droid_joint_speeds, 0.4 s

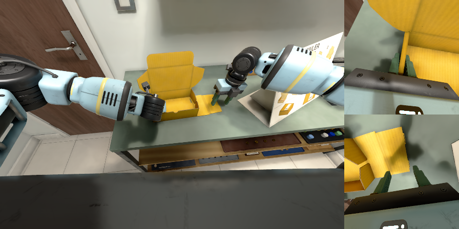R joints 112 45 -93 94 91 -81 40, 535 -239 51, -1 9 -100, 15 -99 -9, 60. L joints 117 20 -115 110 43 -83 107, 540 92 24, 65 17 -74, 13 -98 -11, 14. Torso joints 415. Base. Head -1 55. Camera 178 -1 470, 57 -1 -82, -2 -100 0

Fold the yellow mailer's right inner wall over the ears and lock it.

[-0.15, -0.03, -0.05, -0.06, -0.11, 0.15, -0.01, 0.46, 0.01, 0.00, 0.00, 0.00, 0.00, 0.00, 0.00, 0.91, -0.002, 0.000, 0.000, 0.000, 0.00, 0.00]
